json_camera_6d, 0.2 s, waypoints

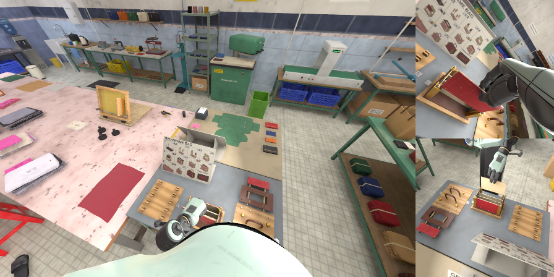R -49 379 700, 21 67 72, 38 -73 57, 0, tips 19 45 148, 31 64 150, 9 65 149, -13 51 67. Base. Head 23 46. Camera 1011, 0 -70 -72
{"arm": {"position": [-0.049, 0.379, 0.700], "rotation": [-0.902, -0.153, 0.403, 0.379, -0.729, 0.571], "gripper": 0.000, "thumb": [0.019, 0.045, 0.148], "index": [0.031, 0.064, 0.150], "middle": [0.009, 0.065, 0.149], "ring": [-0.013, 0.051, 0.067]}, "base": [0.000, 0.000, 0.000], "head": [0.401, 0.798]}

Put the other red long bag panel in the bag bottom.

{"arm": {"position": [-0.049, 0.384, 0.703], "rotation": [-0.902, -0.153, 0.403, 0.378, -0.729, 0.571], "gripper": 0.000, "thumb": [0.021, 0.061, 0.143], "index": [0.029, 0.055, 0.147], "middle": [0.007, 0.060, 0.147], "ring": [-0.013, 0.051, 0.067]}, "base": [0.000, 0.000, 0.000], "head": [0.400, 0.798]}
